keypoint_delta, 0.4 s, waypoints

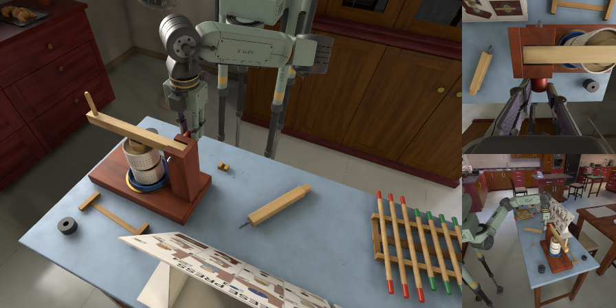R -89 486 509, 0 100 1, -90 0 44, 27. Base. Camera 1518, 2 75 67, 100 -3 0

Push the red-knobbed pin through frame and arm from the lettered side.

R498501496512500492488500503 B500500500
